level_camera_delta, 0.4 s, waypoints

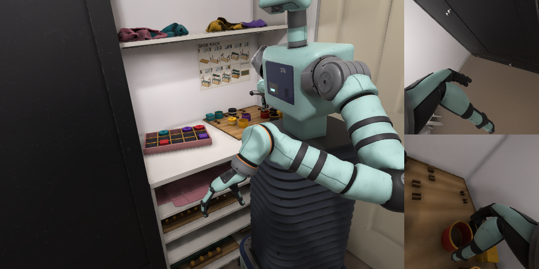R 364 520 1542, 0 100 0, 41 0 91, 72, tips 12 -3 105, 18 82 105, 3 81 105. L 18 427 508, 0 100 0, 97 0 24, 81, tips 13 10 103, 18 -89 104, 3 -90 105. Base. Camera 590, -4 40 92, 100 9 0

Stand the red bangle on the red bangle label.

R500523501500500499499t500501500i500500500m500499500 L500500500 B500500500
